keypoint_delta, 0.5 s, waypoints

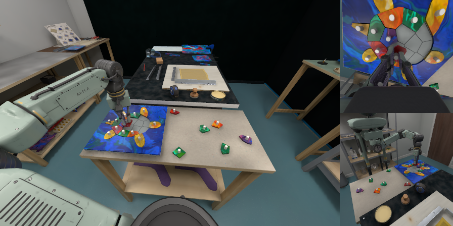R -214 423 423, 0 100 0, 95 0 31, 10. Base. Camera 494, 0 67 74, 100 0 0

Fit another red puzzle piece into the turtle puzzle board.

R500517501504499502496499498 B500500500
